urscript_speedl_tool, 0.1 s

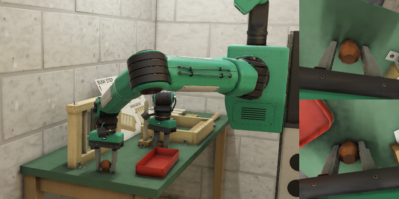R 63 456 1627, 0 100 0, -78 0 63, 34. L -135 457 1370, 0 100 1, -97 0 24, 46. Camera 475, 1 16 99, 100 -3 0

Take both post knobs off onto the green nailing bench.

speedl(in_tool([-0.006, -0.002, 0.000, 0.01, -0.04, 0.00]), a=5) # right
rq_move(140) # right
speedl(in_tool([0.000, 0.000, 0.000, 0.00, 0.00, 0.00]), a=5) # left
rq_move(131) # left
